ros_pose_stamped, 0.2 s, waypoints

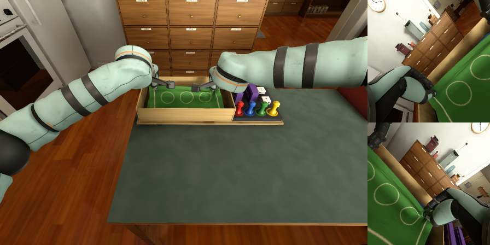R 715 -92 63, 24 0 -97, 97 0 24, 0, tips 12 41 100, 15 51 105, 3 48 104. L 727 95 65, 24 0 -97, -97 0 -24, 0, tips 14 -36 103, 17 -46 104, 4 -46 104. Base. Head 0 28. Camera 267 0 402, 67 0 -75, 0 -100 0
right_pose: {position: {x: 0.7155, y: -0.0921, z: 0.0628}, orientation: {x: 0.704, y: 0.700, z: 0.084, w: 0.086}}
right_gripper: {position: 0.0000}
right_thumb: {thumb_x: 0.0117, thumb_y: 0.0409, thumb_z: 0.1004}
right_index: {index_x: 0.0151, index_y: 0.0506, index_z: 0.1048}
right_middle: {middle_x: 0.0029, middle_y: 0.0480, middle_z: 0.1040}
left_pose: {position: {x: 0.7266, y: 0.0949, z: 0.0647}, orientation: {x: -0.701, y: 0.703, z: -0.086, w: 0.086}}
left_gripper: {position: 0.0000}
left_thumb: {thumb_x: 0.0138, thumb_y: -0.0358, thumb_z: 0.1029}
left_index: {index_x: 0.0170, index_y: -0.0457, index_z: 0.1039}
left_middle: {middle_x: 0.0036, middle_y: -0.0463, middle_z: 0.1040}
base: {forward: 0.0000, left: 0.0000, turn_left: 0.000}
head: {pan: 0.002, tilt: 0.488}

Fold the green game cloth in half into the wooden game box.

right_pose: {position: {x: 0.7313, y: -0.0929, z: 0.0443}, orientation: {x: 0.702, y: 0.699, z: 0.093, w: 0.095}}
right_thumb: {thumb_x: 0.0171, thumb_y: 0.0601, thumb_z: 0.0887}
right_index: {index_x: 0.0164, index_y: 0.0320, index_z: 0.0963}
right_middle: {middle_x: 0.0039, middle_y: 0.0402, middle_z: 0.1001}
left_pose: {position: {x: 0.7425, y: 0.0949, z: 0.0444}, orientation: {x: -0.700, y: 0.702, z: -0.091, w: 0.091}}
left_thumb: {thumb_x: 0.0166, thumb_y: -0.0619, thumb_z: 0.0877}
left_index: {index_x: 0.0165, index_y: -0.0281, index_z: 0.0953}
left_middle: {middle_x: 0.0038, middle_y: -0.0378, middle_z: 0.1001}
base: {forward: 0.0000, left: 0.0007, turn_left: 0.000}
